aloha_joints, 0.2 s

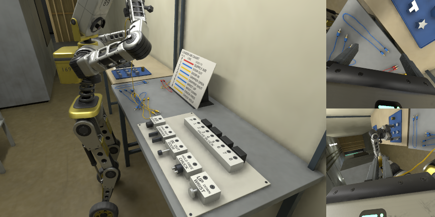R joints 112 29 -61 107 129 -56 -103, 277 79 1396, -11 89 -44, 20 -42 -89, 11. L joints 108 106 -95 125 93 -103 -21, 260 440 1067, 0 0 -100, 64 77 0, 110. Torso joints 476. Base. Camera 282 -1121 1491, 12 86 -49, 99 -14 0
[1.887, 1.855, -1.652, 2.182, 1.627, -1.804, -0.359, 1.00, 1.954, 0.508, -1.057, 1.874, 2.254, -0.973, -1.801, 0.10, 0.476, 0.000, 0.000, 0.000]

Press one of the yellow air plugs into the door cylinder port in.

[1.886, 1.855, -1.653, 2.181, 1.626, -1.802, -0.359, 1.00, 2.011, 0.480, -1.030, 1.759, 2.336, -1.033, -1.735, 0.00, 0.476, 0.000, 0.000, 0.000]
